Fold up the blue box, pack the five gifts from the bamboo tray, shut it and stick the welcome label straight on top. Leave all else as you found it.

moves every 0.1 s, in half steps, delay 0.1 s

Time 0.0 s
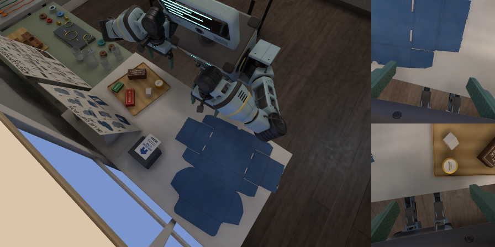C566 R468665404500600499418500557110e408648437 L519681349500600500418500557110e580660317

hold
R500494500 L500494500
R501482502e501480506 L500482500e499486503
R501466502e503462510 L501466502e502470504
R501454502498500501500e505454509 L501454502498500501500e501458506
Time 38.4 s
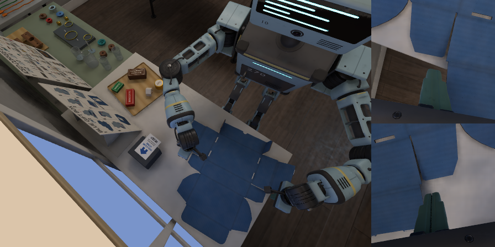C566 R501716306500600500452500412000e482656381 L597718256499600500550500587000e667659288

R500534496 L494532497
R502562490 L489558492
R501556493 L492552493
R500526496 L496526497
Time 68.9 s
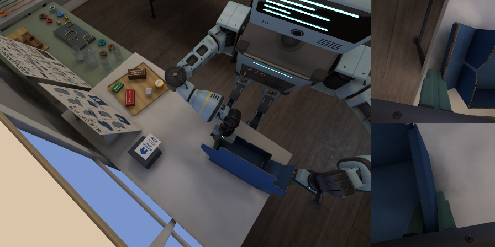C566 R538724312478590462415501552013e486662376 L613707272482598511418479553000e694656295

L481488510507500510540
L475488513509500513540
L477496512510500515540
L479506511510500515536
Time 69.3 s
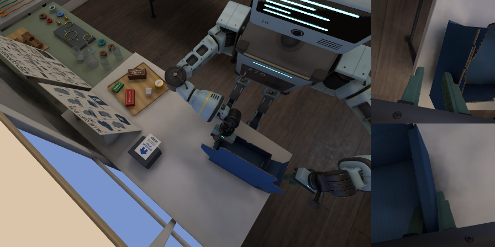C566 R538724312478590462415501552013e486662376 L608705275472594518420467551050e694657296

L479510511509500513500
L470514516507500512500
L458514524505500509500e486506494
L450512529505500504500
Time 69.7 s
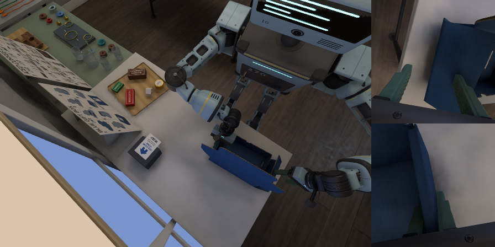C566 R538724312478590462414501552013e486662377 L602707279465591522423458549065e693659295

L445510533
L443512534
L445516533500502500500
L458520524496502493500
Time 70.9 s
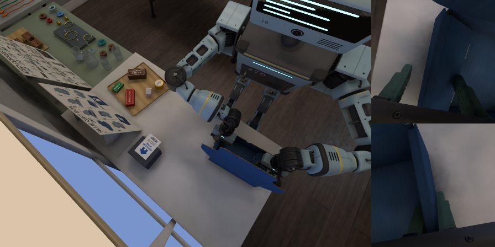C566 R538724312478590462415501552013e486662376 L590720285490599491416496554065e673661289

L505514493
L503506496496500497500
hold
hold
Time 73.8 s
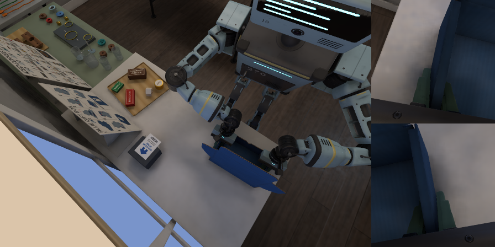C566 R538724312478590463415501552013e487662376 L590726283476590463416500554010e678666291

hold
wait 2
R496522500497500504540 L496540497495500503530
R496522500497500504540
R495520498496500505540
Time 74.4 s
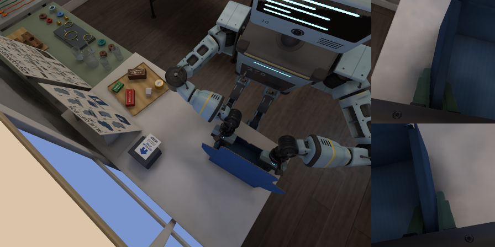C566 R538724312478590463415501552024e487662376 L590726283477590463416500554017e678666291

R495520498496500505540 L498540496496500505500
R496522500497500504530
R496522500e502502499
hold
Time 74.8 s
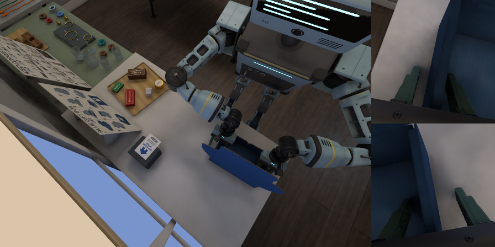C566 R538724312478590463415500552075e487661376 L590726284476590465416499554040e679666291

hold
R497502499498500501500 L499518494496500500500
R501470502502502499500 L498482492499502498500
R503436501507502496500 L497444490504502498500e496466493
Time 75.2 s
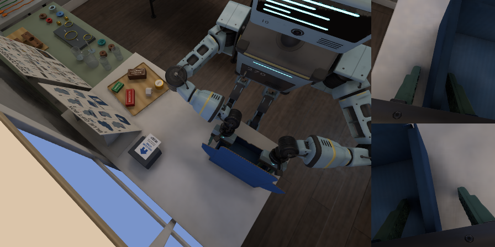C566 R538722313478591465415500553075e487660376 L590725283478592467416500555040e678665291

R504420503518502491500 L500416496512500493500
R503422505524502485500 L502412504520500487500
R504424503527500483500e500456496 L501412506527502483500
R489440522524500485500 L516418496531496486500
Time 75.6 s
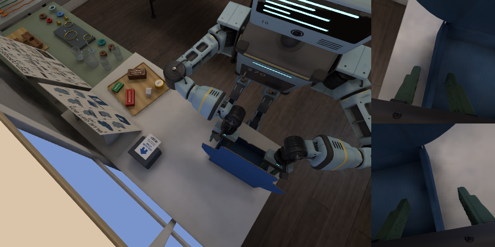C566 R539706314486596478416500554075e486650375 L590709283485596477417500555040e675655288

R462464556515500490500 L545420478532484497500
R441486581506500495500 L562426467532474506500
R436492585504500498500 L564424462533472507500
R435498586e445496592 L555422462534468509500e540472515
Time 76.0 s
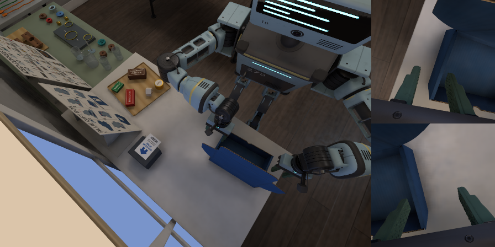C566 R529698326492599487416501554075e475648389 L600691278487599500410489542040e684648291

R432502590e448496607 L540418461535462515500
R429504594500498500500e455498616 L525414462535456520500
R430506595498498501500e463500628 L515412465534454521500
R429508596496498502500 L508432473525464518500
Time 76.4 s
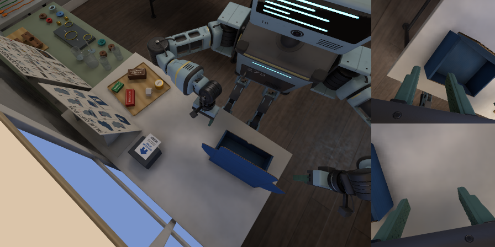C566 R512699349492599487415500553075e465648415 L608670268469593521405468502040e689643293

R429508592496498502500 L502470487511484508500
R421508591499498503500 L501498497503496501500
R416506585499498503500 L498502501
R416508585496498502500
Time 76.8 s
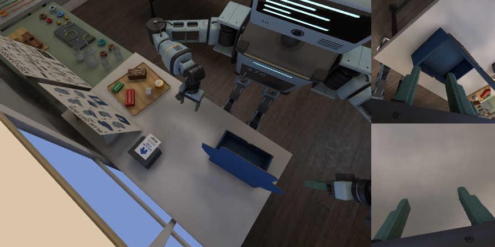C566 R494700369491598484414500551075e465648447 L609666266464590524407465493040e690643293

R416508589
R422506597496500502500
R433506605496498502500e572490632
R444506609497498504500e583494619
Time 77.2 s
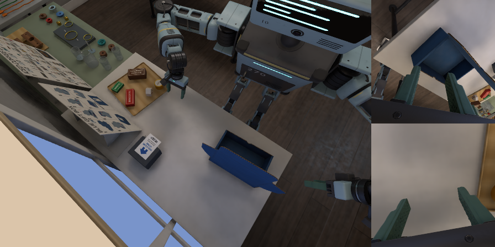C566 R479702387489598481414501551075e478645478 L609666266464590523407465493040e690643293

R447506605496498502500e587494601
R440506601496498502500e586492586
R433506596496498502500e577494568
R446506574e555496544
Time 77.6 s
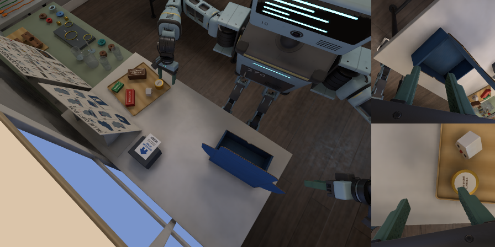C566 R466703410488597478413501549075e496644498 L609666266464590523407465493040e690642293

R474504536
R495500507501500502500
hold
hold
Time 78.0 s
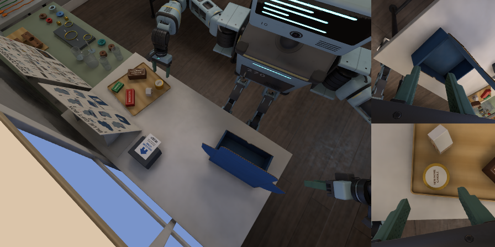C566 R460703417487597477413500549075e500644500 L609666266464590523407465494040e689643293

R500502500
hold
R500502500 L501500502
hold
hold
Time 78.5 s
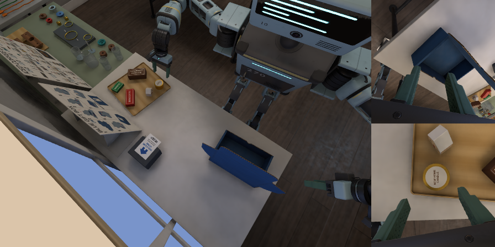C566 R460704418487597477413500549075e500644500 L609666267464590523407465494040e689643293

hold
R489530492
R480558483
R479564482
R482556482
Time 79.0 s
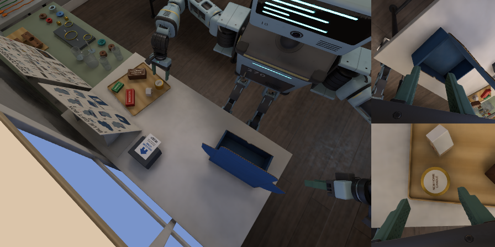C566 R457713415488597478413500549075e494644496 L609666267464590523407465493040e689643293

R487548489
R493540490e482508487
R497524495e492512493
Re495500496
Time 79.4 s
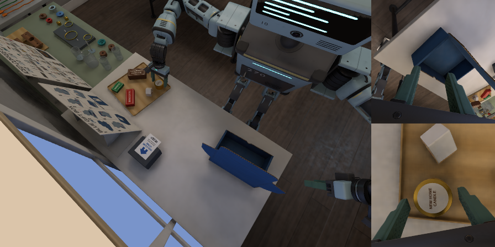C566 R455722412487597477413500549075e490645493 L609666267464590523407465494040e690642293

hold
hold
R501502502500500500496
hold
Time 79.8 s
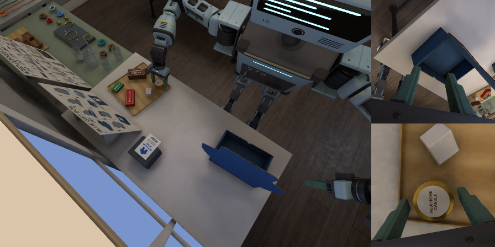C566 R455722412487597477413500549071e490645493 L609666267464590523407465493040e690642293

R500500500500500500496
hold
R500500500500500500496
hold
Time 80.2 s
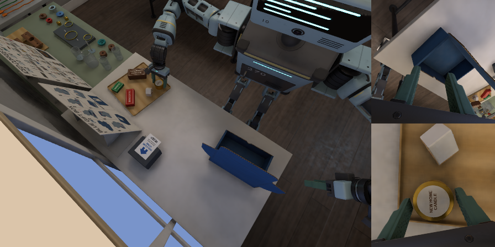C566 R455722412487597477413500549063e490645493 L609666267464590523407465493040e690642293

R500500500500500500496
hold
R500500500500500500496
hold
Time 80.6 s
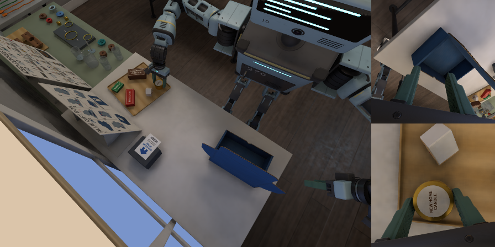C566 R455722412487597477413500549055e490645493 L609666267464590523407465493040e690642293

R500500500500500500496
hold
R500492500
R501456497
R508418489e512502510
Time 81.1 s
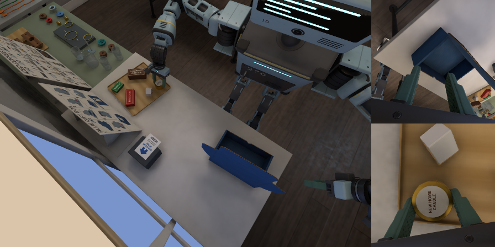C566 R455720412487597478413500549055e491644494 L609666267464590523407465493040e690642293

R532422463500500500506e494506492
R556448434502502499500e467508468
R568470414
R571486408500502500500
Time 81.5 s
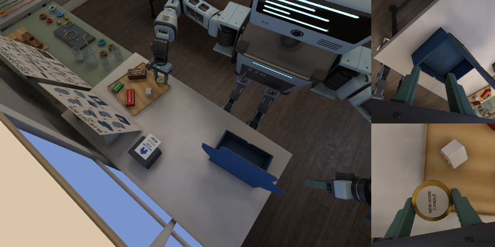C566 R464706402487597478413500550054e485646488 L609666267464590523407465493040e689644293

R569490403
R565492400
R569492398500502500500e436508378
R574490400e443502370
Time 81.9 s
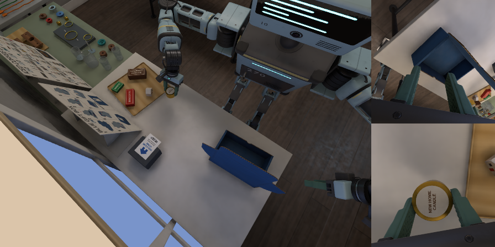C566 R481703378487597478414500551054e470647465 L609666267464590523407465493040e690643293

R581490405498502501500e457498362
R584490415e474504360
R589490415500502500500e483502355
R587490416
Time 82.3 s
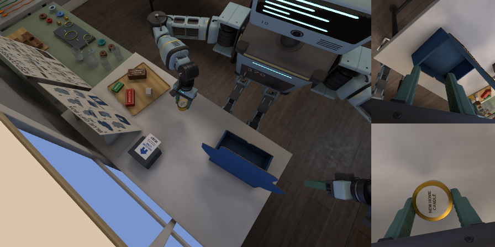C566 R500701358486597478415500552054e464648433 L609666267464590523407465494040e690643293

R581490414500502500500
R579488409
R578492407497502499500e538494370
R577494410e546492381
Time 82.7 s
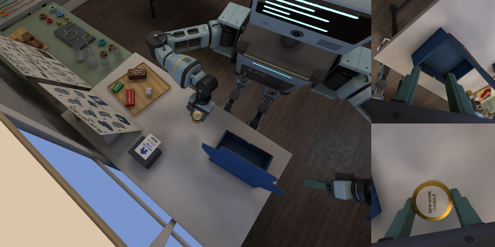C566 R518699338486597479416500554054e469647402 L609666267464590523407465493040e690643293

R574494413e553496391
R570498418e559500401
R567500417e563500410
R567502417e567502417
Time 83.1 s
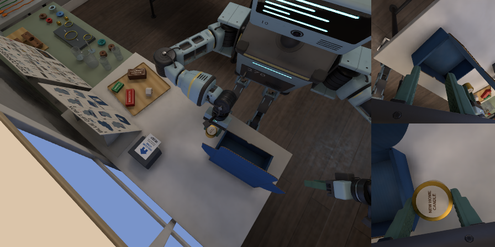C566 R534698319486597479416500554054e482647380 L609666267464590523407465494040e690643293

R567502417e569502425
R567502417e575502429
R567502417e579500436
R564506419
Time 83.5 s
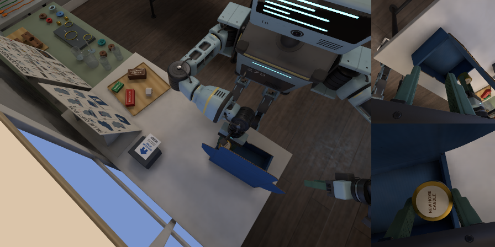C566 R550699301486597479416500554054e499647364 L609666267464590523407465493040e690643293

R556532430
R544560445
R523580467 L498500501
R504586491e517542493
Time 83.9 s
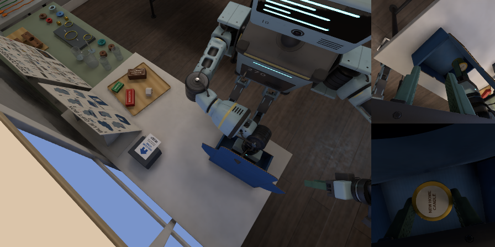C566 R560708290486597479416500554054e513654356 L609666267464590523407465493040e690643293

R498578501
R498556501
R498526501
R498508501
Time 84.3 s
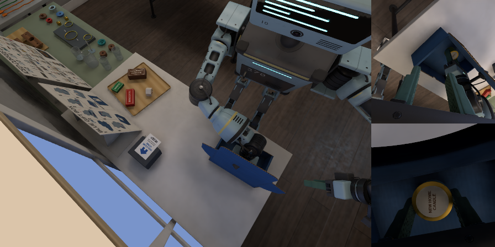C566 R560722289486597478416501554055e513659357 L609666267464590523407465494040e690643293

hold
hold
R498506501501500502514
hold
hold
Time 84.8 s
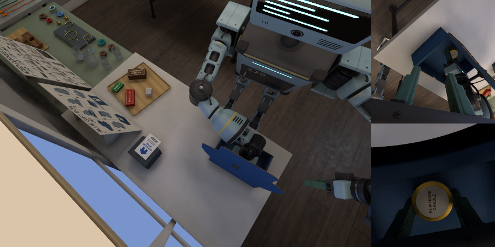C566 R560723289486597478416500554069e514660356 L609666267464590523407465493040e690643293

hold
R500488500
R501470502
R504450507
